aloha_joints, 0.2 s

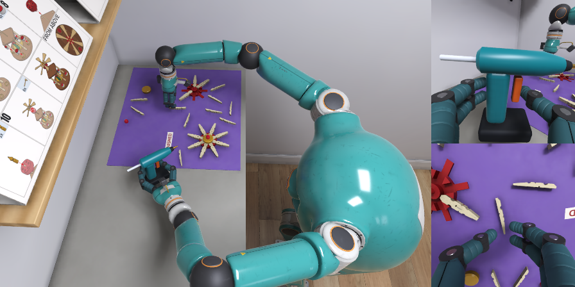R joints 116 59 -86 51 -78 89 105, 665 -327 50, 1 0 -100, -5 100 -1, 18, tips 0 -18 145, 12 17 146, -12 17 146. L joints 133 61 -130 111 -54 -42 -109, 630 28 115, 67 -74 -8, -74 -67 -1, 46, tips 0 33 146, 12 -31 147, -12 -31 147. Torso joints 381. Base. Camera 311 537 1067, 11 -56 -82, -98 -19 -1
[2.328, 1.064, -2.271, 1.936, -0.934, -0.739, -1.906, 0.37, 0.000, 0.033, 0.146, 0.012, -0.031, 0.147, -0.012, -0.031, 0.147, 2.031, 1.037, -1.494, 0.898, -1.367, 1.555, 1.826, 0.14, 0.000, -0.018, 0.145, 0.012, 0.017, 0.146, -0.012, 0.017, 0.146, 0.381, 0.000, 0.000, 0.000]

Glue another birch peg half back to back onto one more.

[2.329, 1.064, -2.270, 1.937, -0.934, -0.740, -1.906, 0.25, 0.000, 0.027, 0.145, 0.012, -0.027, 0.146, -0.012, -0.027, 0.147, 2.008, 1.041, -1.494, 0.920, -1.371, 1.528, 1.840, 0.14, 0.000, -0.018, 0.146, 0.012, 0.017, 0.146, -0.012, 0.017, 0.146, 0.381, 0.000, 0.000, 0.000]
